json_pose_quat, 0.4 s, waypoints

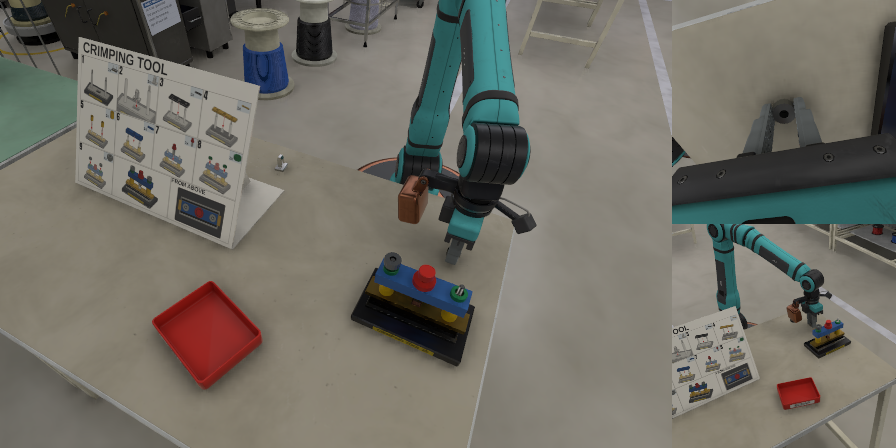R 579 213 16, 0 1 -100, 100 5 0, 24. Base. Camera 1091 219 564, -61 -31 -73, -48 88 3
{"arm": {"position": [0.579, 0.213, 0.016], "rotation": [0.002, -0.690, -0.724, -0.004], "gripper": 0.024}, "base": [0.000, 0.000, 0.000]}

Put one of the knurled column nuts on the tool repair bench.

{"arm": {"gripper": 0.036}}
